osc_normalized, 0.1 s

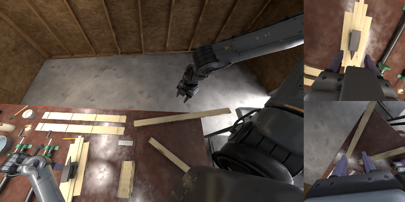R 307 -383 371, 0 0 -100, -100 -2 0, 45. L 542 426 193, -16 11 -98, 60 80 0, 66. Base. Camera 207 -43 901, 34 -32 -88, -68 -74 0

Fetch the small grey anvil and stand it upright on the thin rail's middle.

[0.000, 0.000, 0.000, 0.000, 0.000, 0.000, 0.04, 0.003, -0.001, 0.001, 0.000, -0.005, 0.001, -0.40, 0.000, 0.000, 0.000]
